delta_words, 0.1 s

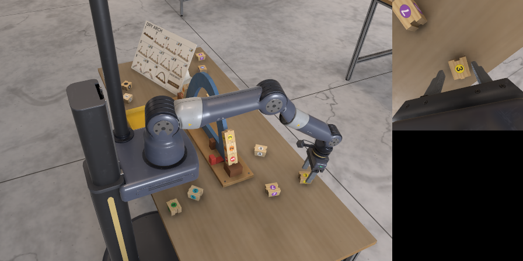R 477 1122 985, -18 98 1, 4 0 100, 66. Base. Camera 1170, 0 67 74, 100 -1 0

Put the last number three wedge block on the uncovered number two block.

R right 1 down 21 away 4 tipaway 0 B500500500
